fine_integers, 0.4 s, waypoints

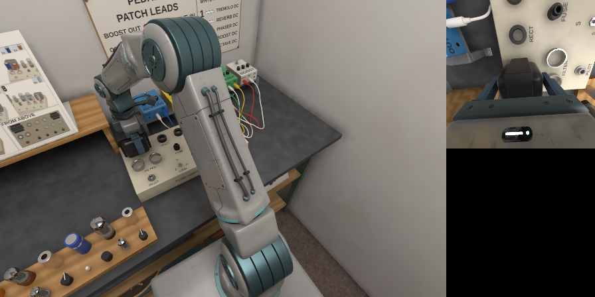R 584 116 105, 0 1 -100, -100 -1 0, 90. Base. Head -30 50. Camera -10 112 665, 56 -32 -76, -50 -87 0
58363,11627,10537,-22319,21999,63,8996,0,0,0,-5224,8663

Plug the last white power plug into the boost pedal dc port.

58224,11925,11972,-22283,22005,-1,8996,-38,0,22,-5221,8662
